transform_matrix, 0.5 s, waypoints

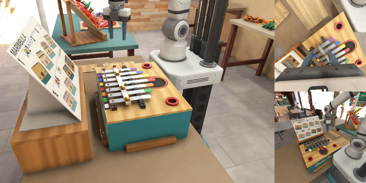R 392 82 323, 0 0 -100, -83 56 0, 50. Base. Camera 593 983 609, -26 -80 -53, -95 31 1
matrix: -0.557 -0.830 0.001 0.392 -0.830 0.557 -0.001 0.082 0.001 -0.001 -1.000 0.323; gripper: 0.050
base: 0.000 0.000 0.000

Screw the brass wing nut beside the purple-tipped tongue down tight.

done
